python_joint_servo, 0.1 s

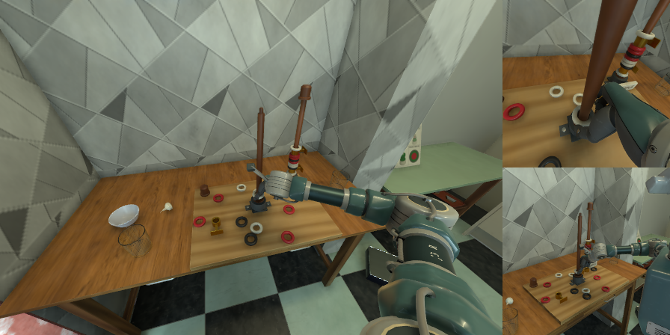R joints 58 67 -68 111 -145 67 -71, 586 -285 107, 34 31 -89, 67 -74 0, 29, tips 16 16 124, 15 76 125, 6 45 63, -10 43 56, -22 42 51. Torso joints 671. Base. Head -25 35. Camera 133 -42 608, 74 -34 -58, -42 -91 0
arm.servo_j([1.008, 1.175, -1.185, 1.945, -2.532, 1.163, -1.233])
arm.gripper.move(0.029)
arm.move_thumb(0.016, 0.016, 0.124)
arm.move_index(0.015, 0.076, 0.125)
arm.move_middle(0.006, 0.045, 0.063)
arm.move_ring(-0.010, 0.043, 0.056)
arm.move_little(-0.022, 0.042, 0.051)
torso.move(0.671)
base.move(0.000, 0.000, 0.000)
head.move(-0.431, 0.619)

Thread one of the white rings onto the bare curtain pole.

arm.servo_j([0.983, 1.169, -1.193, 1.934, -2.564, 1.142, -1.213])
arm.gripper.move(0.014)
arm.move_thumb(0.015, 0.024, 0.123)
arm.move_index(0.016, 0.067, 0.124)
arm.move_ring(-0.010, 0.043, 0.055)
arm.move_little(-0.021, 0.041, 0.052)
